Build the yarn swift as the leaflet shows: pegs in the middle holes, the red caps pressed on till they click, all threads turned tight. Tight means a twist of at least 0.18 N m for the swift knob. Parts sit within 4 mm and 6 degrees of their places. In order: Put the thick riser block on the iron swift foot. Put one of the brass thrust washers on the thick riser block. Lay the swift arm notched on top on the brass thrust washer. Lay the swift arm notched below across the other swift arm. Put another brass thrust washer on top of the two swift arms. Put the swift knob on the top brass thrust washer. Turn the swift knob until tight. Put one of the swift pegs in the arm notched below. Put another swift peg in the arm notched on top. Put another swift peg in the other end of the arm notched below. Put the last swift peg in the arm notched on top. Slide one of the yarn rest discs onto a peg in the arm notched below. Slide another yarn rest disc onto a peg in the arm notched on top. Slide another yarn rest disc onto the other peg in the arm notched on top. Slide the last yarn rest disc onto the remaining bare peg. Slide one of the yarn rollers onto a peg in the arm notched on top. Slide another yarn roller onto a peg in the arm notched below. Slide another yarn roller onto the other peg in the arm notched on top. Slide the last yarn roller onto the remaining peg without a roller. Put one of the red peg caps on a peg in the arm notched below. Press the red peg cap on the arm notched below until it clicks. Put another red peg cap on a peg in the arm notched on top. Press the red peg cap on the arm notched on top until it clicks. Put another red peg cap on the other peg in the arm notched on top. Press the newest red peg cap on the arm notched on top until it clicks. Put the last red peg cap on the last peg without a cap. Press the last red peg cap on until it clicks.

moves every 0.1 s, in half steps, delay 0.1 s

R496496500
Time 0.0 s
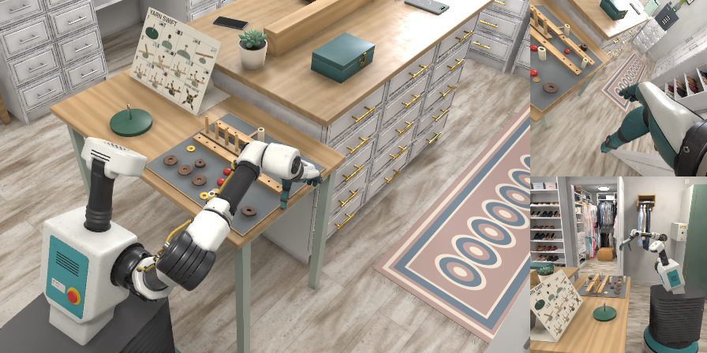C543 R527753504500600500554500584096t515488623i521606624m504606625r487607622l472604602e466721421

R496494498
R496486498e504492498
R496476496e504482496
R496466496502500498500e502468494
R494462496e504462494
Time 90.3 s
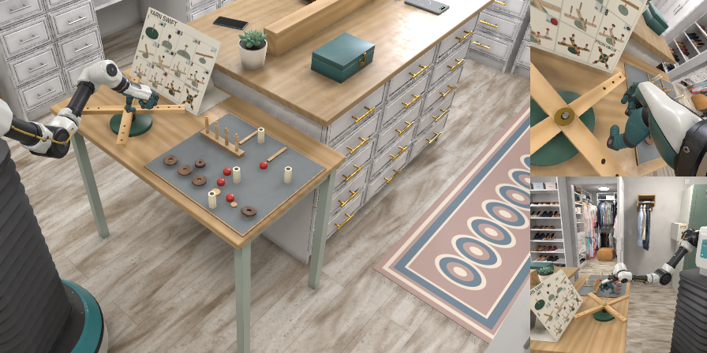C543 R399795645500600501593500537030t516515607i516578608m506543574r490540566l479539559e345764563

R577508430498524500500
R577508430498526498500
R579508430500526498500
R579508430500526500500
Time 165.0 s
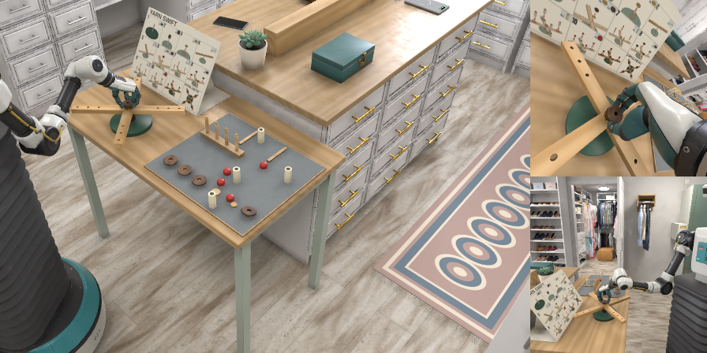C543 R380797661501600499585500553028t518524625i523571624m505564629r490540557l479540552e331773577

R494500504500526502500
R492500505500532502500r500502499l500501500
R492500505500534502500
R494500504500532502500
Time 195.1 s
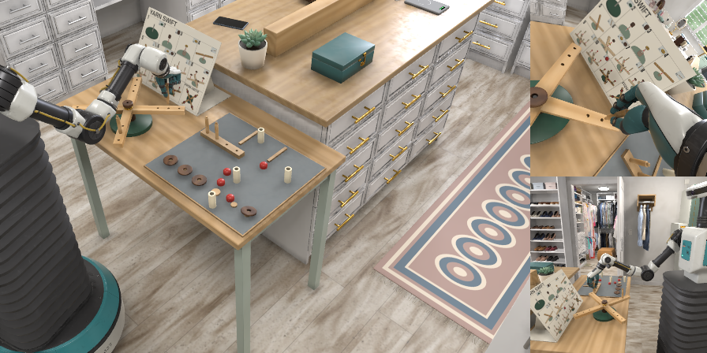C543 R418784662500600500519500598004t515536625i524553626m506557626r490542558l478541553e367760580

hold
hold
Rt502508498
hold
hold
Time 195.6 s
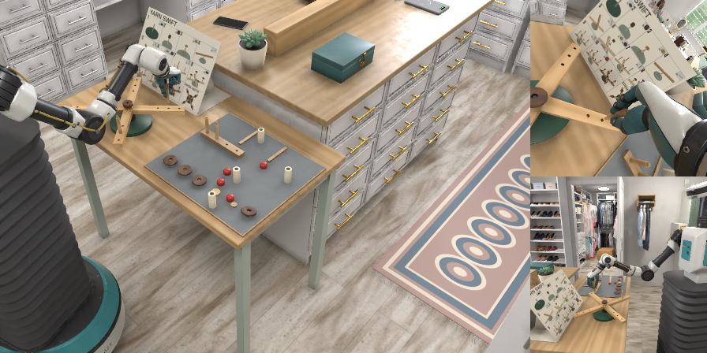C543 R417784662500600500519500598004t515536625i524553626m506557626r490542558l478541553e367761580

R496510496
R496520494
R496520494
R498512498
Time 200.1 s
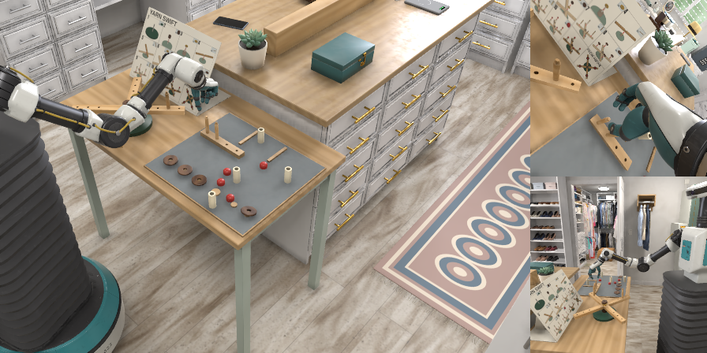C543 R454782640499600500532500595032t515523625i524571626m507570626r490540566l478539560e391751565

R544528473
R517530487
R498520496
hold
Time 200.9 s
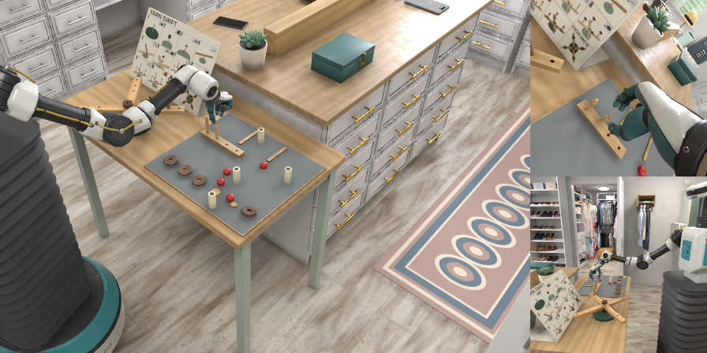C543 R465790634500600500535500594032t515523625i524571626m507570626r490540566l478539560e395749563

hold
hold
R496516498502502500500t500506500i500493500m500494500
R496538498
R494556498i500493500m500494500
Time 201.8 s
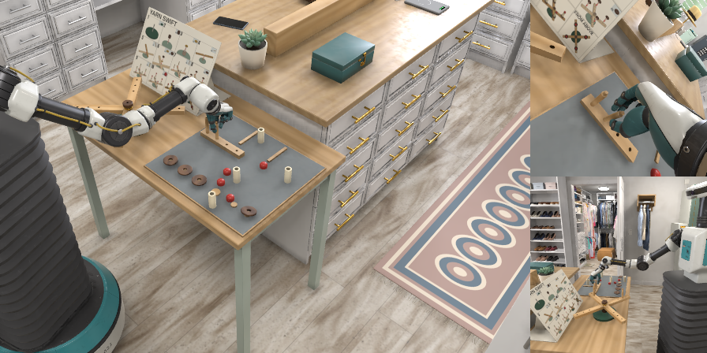C543 R464803634500600500536500593014t515531625i524559626m507560626r490540566l478539560e393750564

R496506498t500505500i500493500m500494500
Rt500501500
R496500498t500505498i499499499m499499499r500500499
Rt501508497i499498498m499498498r500500497l501500497
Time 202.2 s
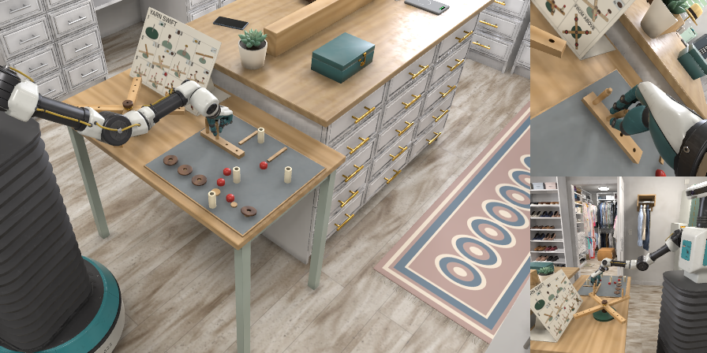C543 R464806634500600500537500593006t515533625i524553626m507555626r490540566l478539560e392750565

Rt501509497m500499498
Rt501509498i499496499m500496499r500500497
Ri499495499r500500497l501500498
Rm500495498l500500498
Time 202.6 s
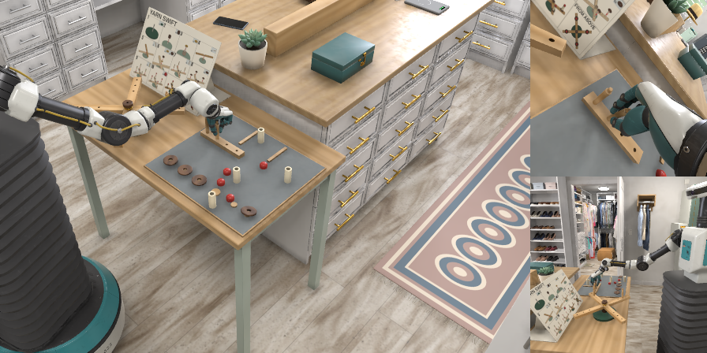C543 R464806634500600500537500593005t515535624i524553626m506556625r490540563l479539557e392750565

R498490498r500500497l500500498
R498476498
R498460498t500508498r500501498l500501498
R498452498
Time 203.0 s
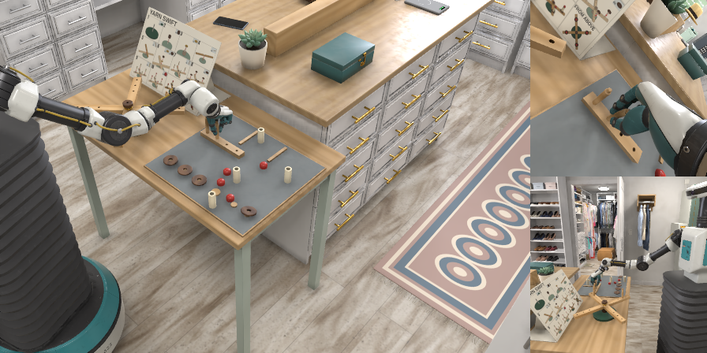C543 R464804634500600500537500593004t515535625i524552626m507556625r490540560l479539555e392750565

R496442498
R496424500
R488408505500498500500
R479396514500494500500
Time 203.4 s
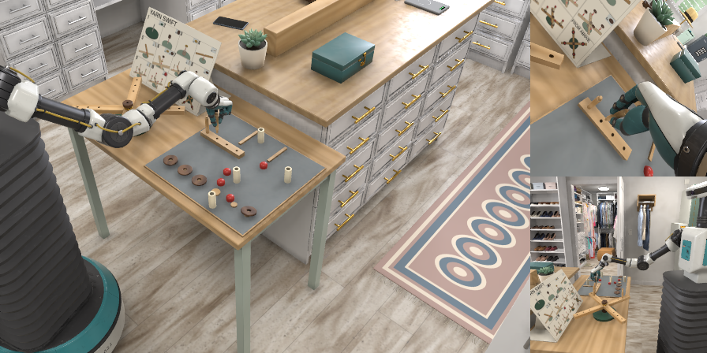C543 R464793634500600500537500593004t515535625i524552626m507556625r490541559l478540553e394750563

R460408527500490500500
R439426547500486500500
R422452560500482502500
R415470567500480502500
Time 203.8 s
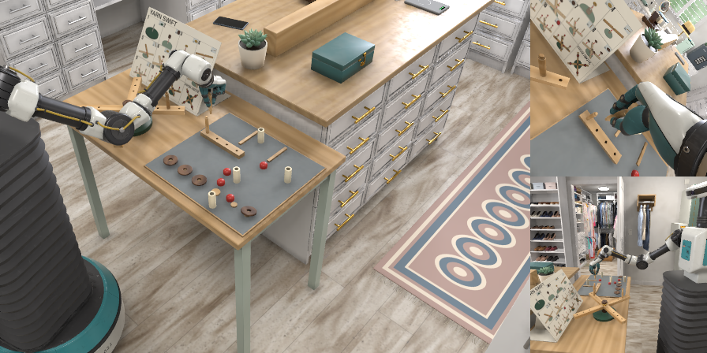C543 R457775640500600501531499595004t515535625i524552626m507556625r490541559l478540553e394748565

R411482567500480500500
R411484567500480500500
R411486567500478500500
R413486567500478500500
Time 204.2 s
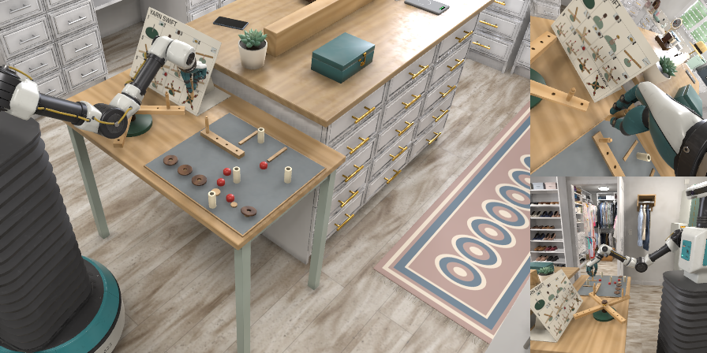C543 R440771654500600501517499599004t515535625i524552626m507556625r490541559l478540553e386750576

R411486567500480500500
R411486567500480500500
R411484569500480500500
R411486567500478500500
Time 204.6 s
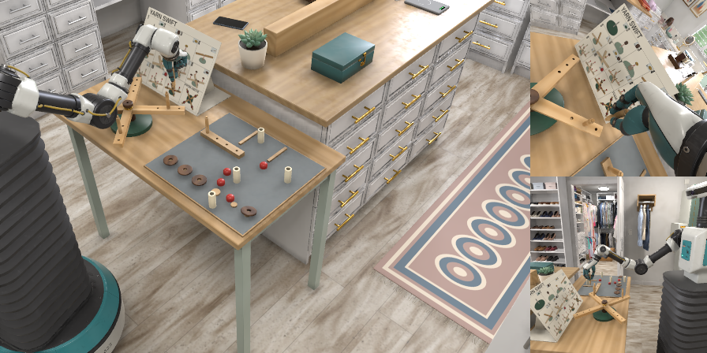C543 R422769667500600501502499600004t515535625i524552626m507556625r490541559l478540553e376749587

R413486567500478500500t502508498m499495498r500501499l500501500
R411486567500480500500
R413484567500480500500
R411486567502480500500
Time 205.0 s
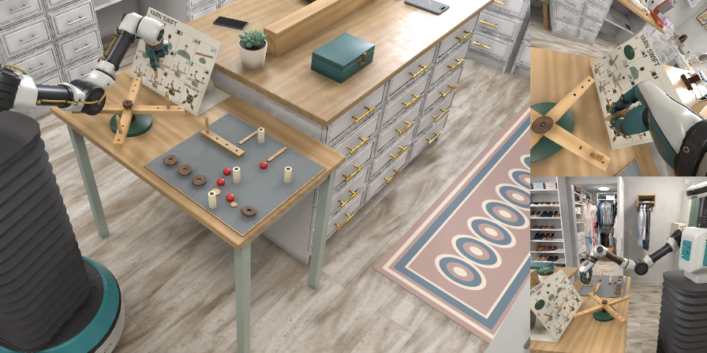C543 R404767681500600500487500599004t515535625i524552626m506555625r490542558l478541553e365745598

R415496565502480500500
R418514560500482500500
R435534549500486500500
R454552533502490500500
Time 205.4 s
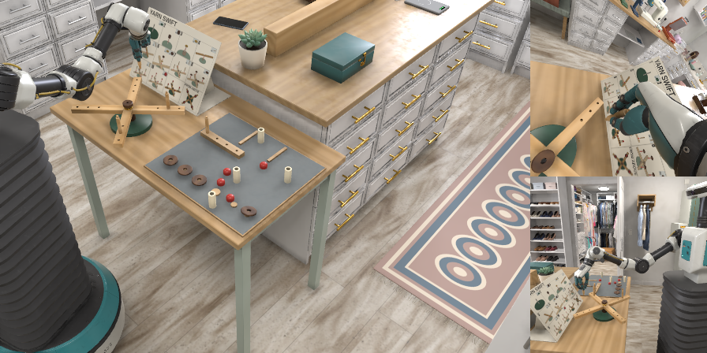C543 R387767695499600500473500596004t516535625i524552626m506555625r490542558l478541553e356737607

R475558518502494500500
R486554507
R492544503
R494532498
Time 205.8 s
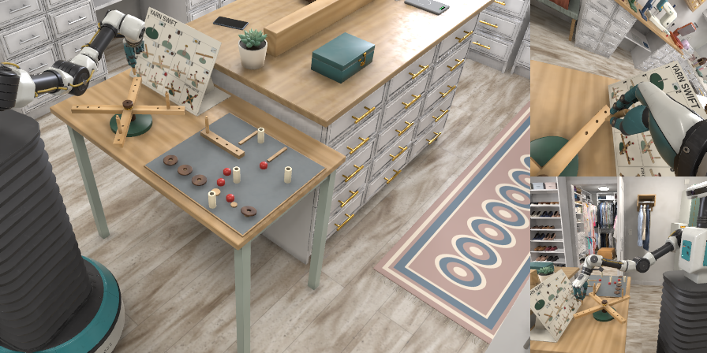C543 R380779700499600500468500595004t516535625i524552626m506555625r490542558l478541553e354736608

R496518498
R498506498
hold
hold
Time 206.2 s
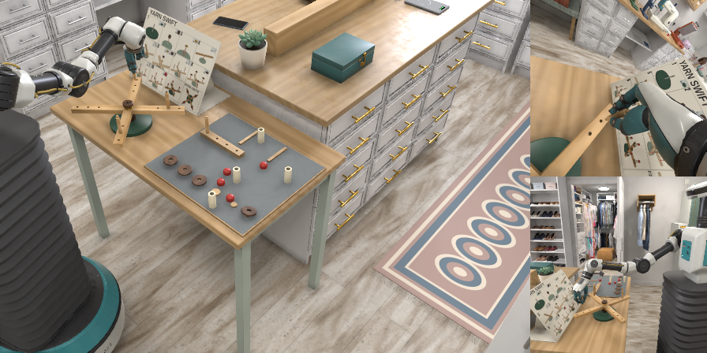C543 R380784700499600501468499595004t516535625i524552626m506555625r490542558l478541553e354736608

Rt500508498
hold
hold
hold
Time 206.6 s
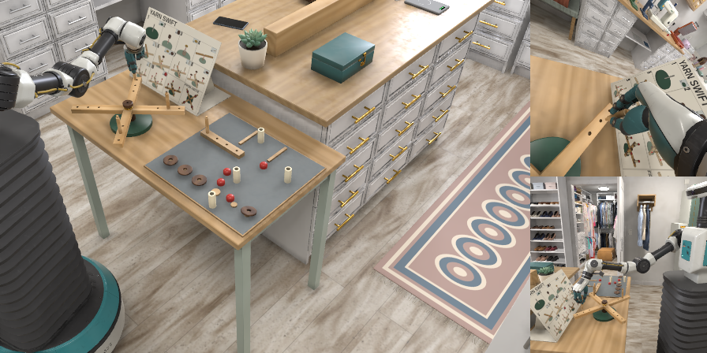C543 R380784700499600501468499595004t515535625i524552626m506555625r490542558l478541553e354736608

R493510492
R489522489
R489522491
R494510496
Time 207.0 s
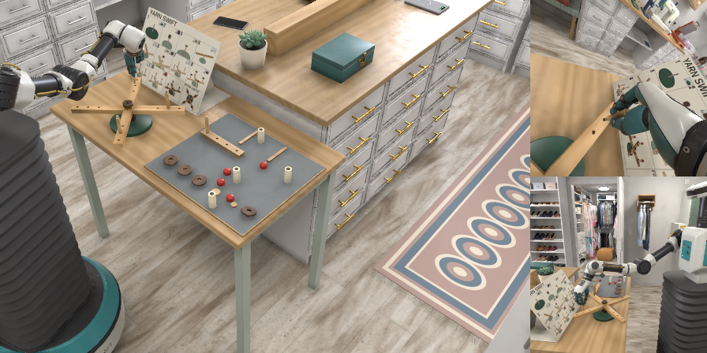C543 R379787699499600501468499595004t515535625i524552626m506555626r490542558l478541553e353739607

R498506500
R498504500
R500502502
R498504500
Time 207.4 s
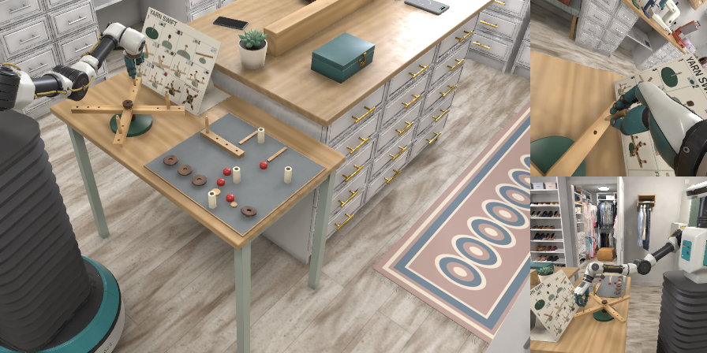C543 R379789699499600501468499595004t515535625i524552626m506555626r490542558l478541553e353739606

R498504500
R496506498
R498502498
hold
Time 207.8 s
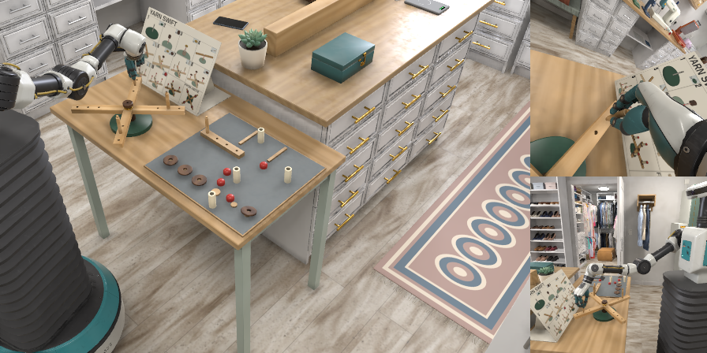C543 R379791699499600501468499595004t515535625i524552626m506555626r490542558l478541553e353738607

hold
hold
R496506498
R496512498
R498510498
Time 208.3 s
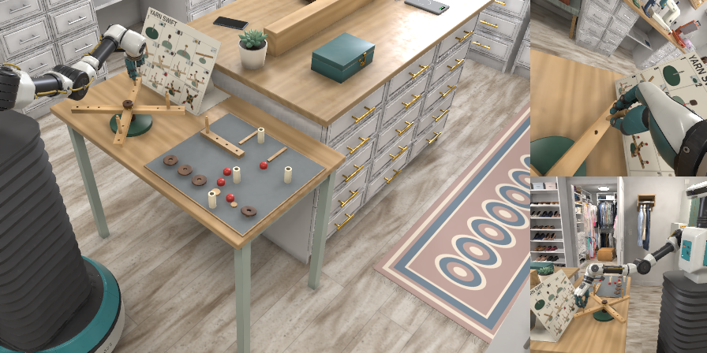C543 R379791699499600501468499595004t515535625i524552626m506555626r490542558l478541553e353739607

R498502498
hold
hold
R498494498t500504499i499498499m500498499
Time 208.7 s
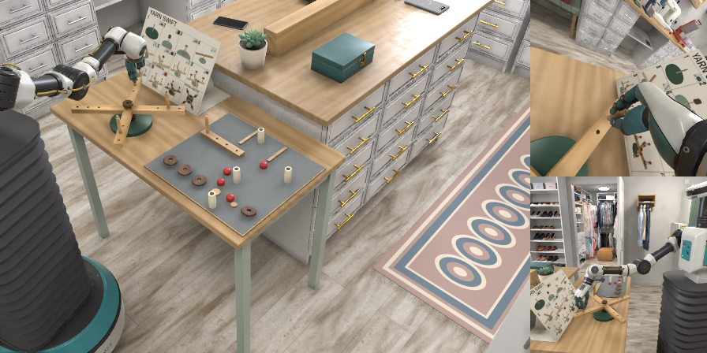C543 R379793699499600501468499595004t515535625i524552626m506555626r490542558l478541553e353739607

Rt500501500i500499500m500499500
R498494498t500498500i500502500m500502500
R498494498t500496500i500505500m500504500
R496494498t500490499i501516500m500511499r500500502l500500501
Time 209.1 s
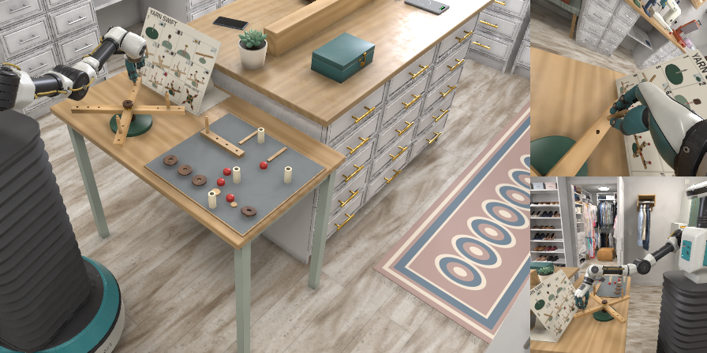C543 R379793699499600501468499595006t515533625i525553626m506556626r490542558l478541553e353739607

Rt500490499i500516499m500511499r500498503l500500502
Rt500496500i499510500m500507500r500497504l501498505
Ri499502500r500498504
Rt500502500l500500502
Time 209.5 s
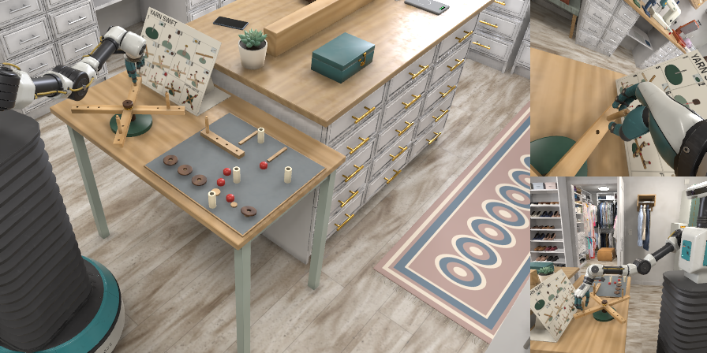C543 R379793699499600501468499595029t515524624i524568625m506567625r490540561l478541555e353739606

R498484500t500498500i500502500m500503500r500500502l500500502
R498460500r500500502
R498430498t500498500
R500408494r500501501
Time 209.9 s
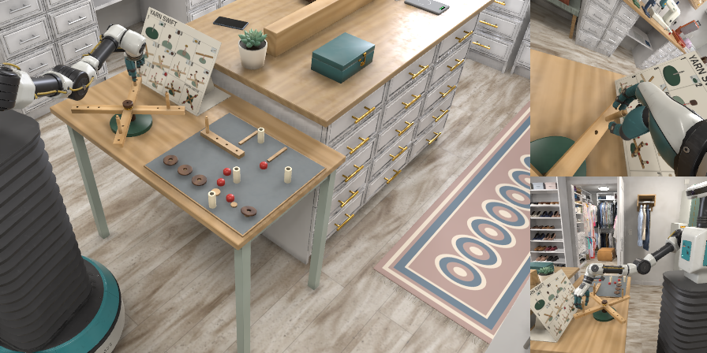C543 R379790699499600501468499595030t515524625i524569626m506570625r490539564l478540559e353739607

R519416481500504498500r500501501
R549446460498510500500
R574480442498514500500
R585496435500516500500
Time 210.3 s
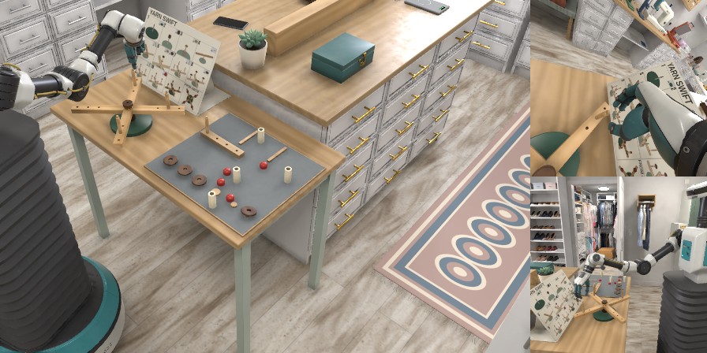C543 R384775695500600501471499596032t515524624i524570626m506571625r490540566l478539559e354740605

R585502433500516500500
R583502434498518500500
R581502434498518500500
R581504436500516500500
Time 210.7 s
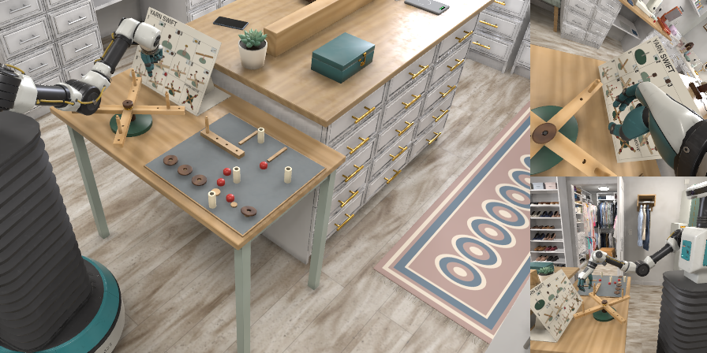C543 R402775682500600500483500599032t515524624i524570626m506571625r490540566l478539559e364747597

R585504433500516498500
R583504434500516498500
R581502436500516500500
R583504436500518500500
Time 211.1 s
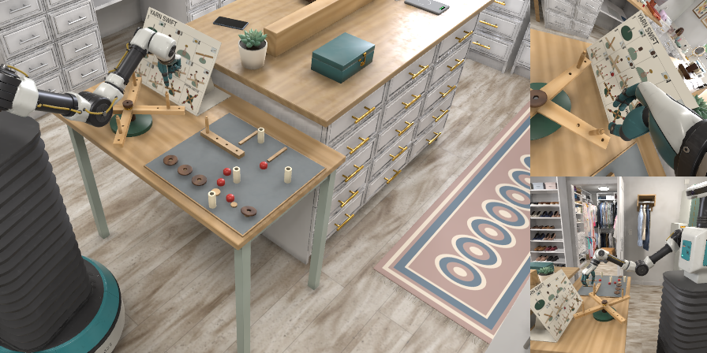C543 R420776669501600500494500600032t515524624i524570626m506571625r490540566l478539559e374750587

R583502436500518500500
R583504434500516500500
R583504434500516498500
R581504434498516498500
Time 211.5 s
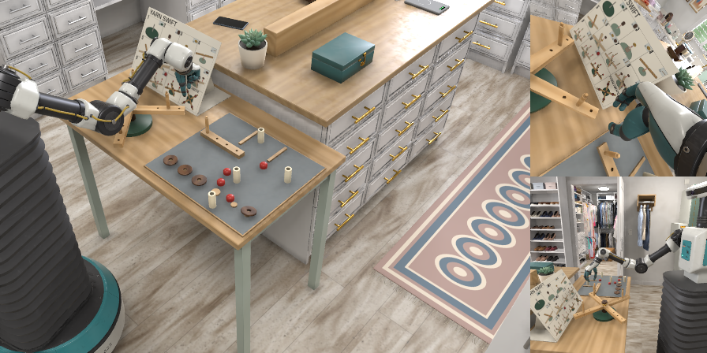C543 R438778656500600500507500600032t515524624i524570626m506571625r490540566l478539559e385750577

R572514442500516500500
R555536456500512500500
R534548471500508500500
R513542487
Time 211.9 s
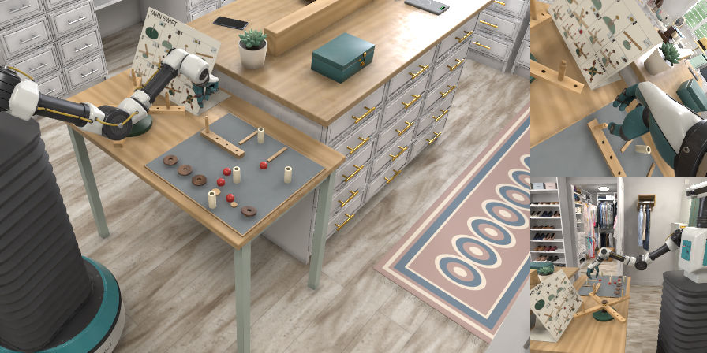C543 R453782644500600500517500598032t515524624i524570626m506571625r490540566l478539559e392748569

R502526496
R496510500500500498500
hold
hold
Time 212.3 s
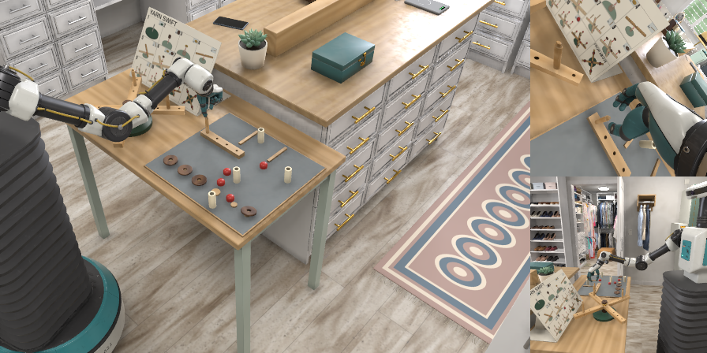C543 R456789643500600500519500598032t515524624i524570626m506571625r490540566l478539559e392749568

hold
hold
R496518498t500505500i500494500m500495500
R494540496
R494558496t500505500i500494500m500495500
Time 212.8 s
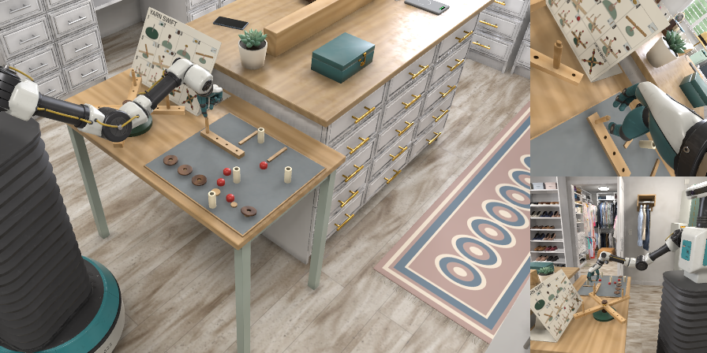C543 R456790643501600500519500598030t515524624i524569626m506570625r490540566l478539559e392749568

R496562498502500500500t500505500i500493500m500495500
R496552498t500504500i500494500m500495500
R496536498t500504500i500493500m500495500
R498516500t500505500i500493500m500495500
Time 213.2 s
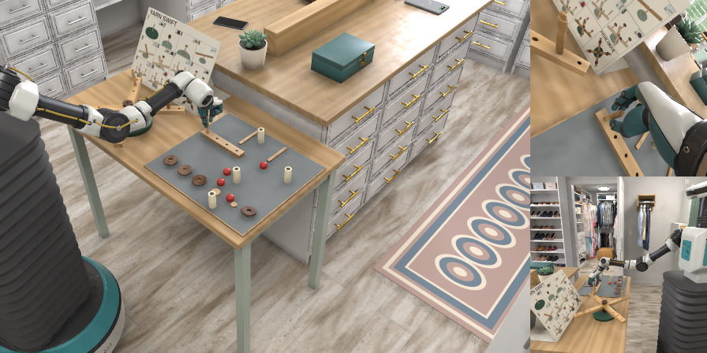C543 R455803642500600500519500598015t515531625i524560626m506563625r490540566l478539559e390750569

Rt500505500i500493500m500495500
R498498498500500500500t500505500i500494499m500495500
R496498498t500501500m500499500
Rt500506498i499497499m500498499r500500499
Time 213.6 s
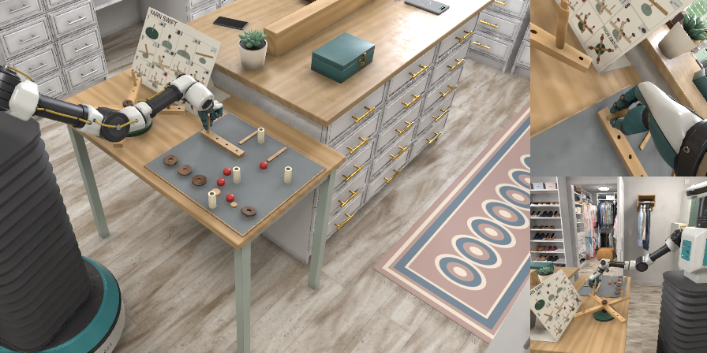C543 R455806643500600500519500598006t515535625i524553626m506558626r490540566l478539559e390750570

R498498498t501508497i499497499m500498498r500500497l500500497
Rt501509497i499496499m500496498l501500497
Rr500500497
Rm500495498r500500497l501501498
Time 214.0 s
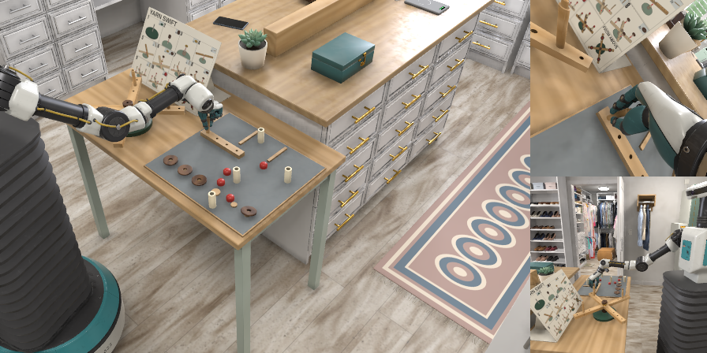C543 R455806642500600500519500598004t515536624i525552626m506558625r490540564l478539557e390750570

R496490498l500500498
R496478498r500500497l500500498
R498464500
R498460498r500501498l500501498
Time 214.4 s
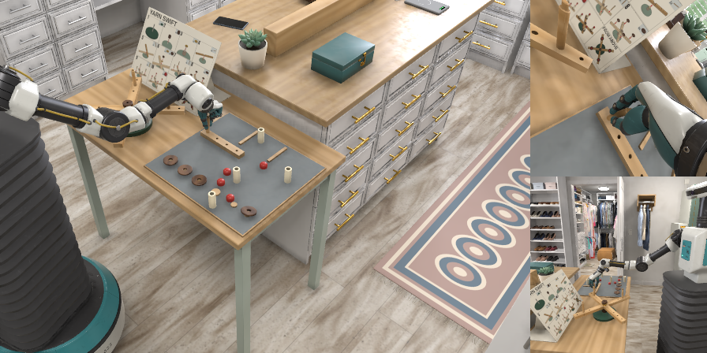C543 R455805642500600500519500598003t515536624i525552626m506558625r490540561l479540555e390750569

R486452499
R470442500500498500500
R450436502500494500500t501507498r499501499
R432442503500492500500
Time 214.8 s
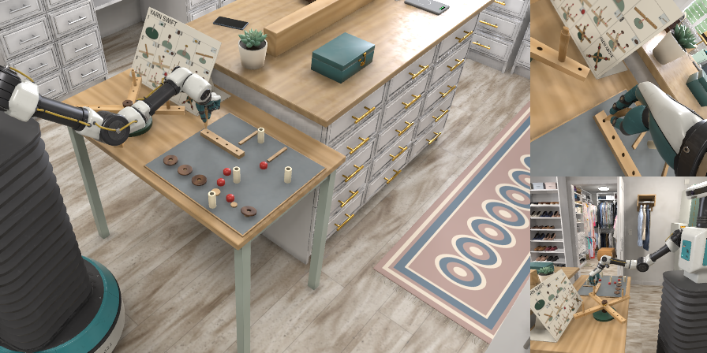C543 R453796642500600500518500598003t515536624i525552626m506558625r490541559l479541553e390752567

R430456503500492500500
R444470502500494502500
R466480503498496502500
R484490501
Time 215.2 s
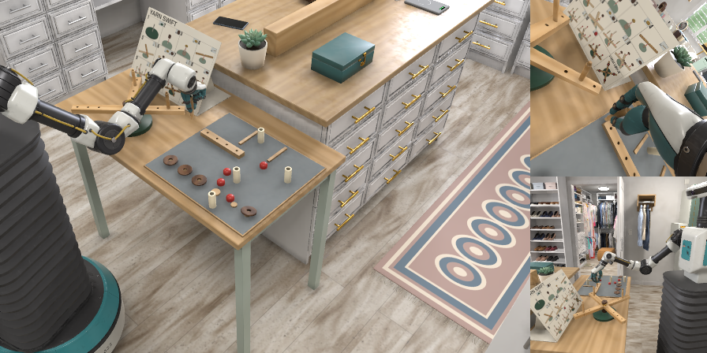C543 R441786643501600501513499599003t515536624i525552626m506557625r490542558l478541553e386757562

R496494500500498500500
hold
hold
hold
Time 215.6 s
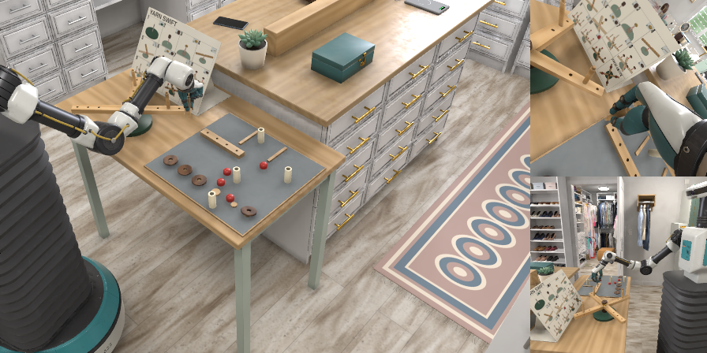C543 R439786643500600500512500599003t515536624i525552626m506557625r490542558l478541553e386757563

B497506500
B493515500
B488526500
B484536500
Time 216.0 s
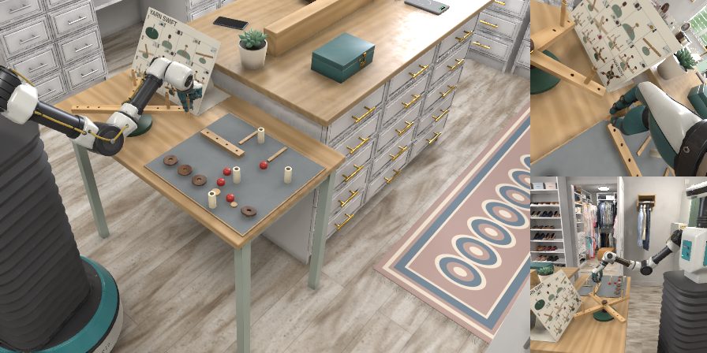C543 R437786643500600500512500599003t515536624i525552626m506557625r490542558l478541553e383758563

B481543500
B479548500
B478549500
B478548500
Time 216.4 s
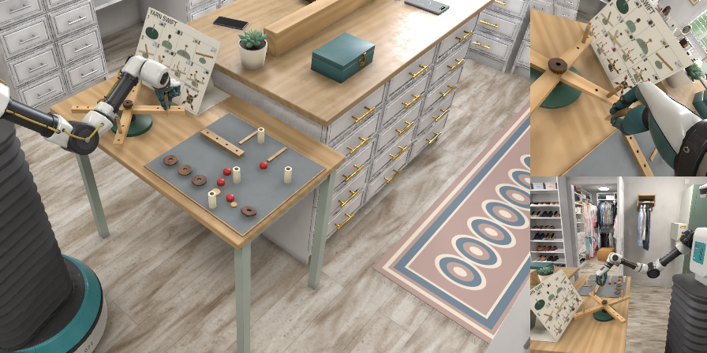C543 R416785644500600500512500599003t515536624i525552626m506557625r490542558l478541553e363758564

B479544500
B482538500
B486530500
B491520500
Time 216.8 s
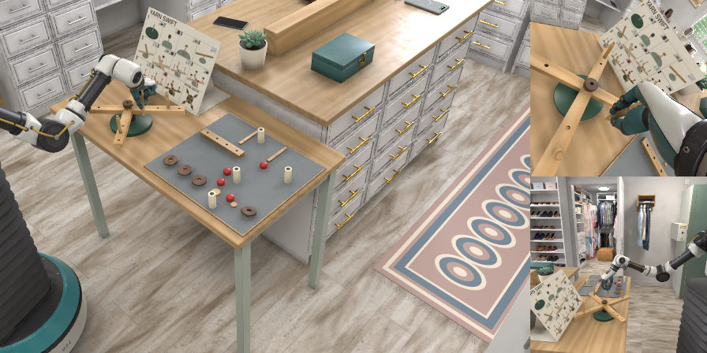C543 R395785645500600500512500599003t515536624i525552626m506557625r490542558l478541553e343757564

B496509500
hold
hold
hold
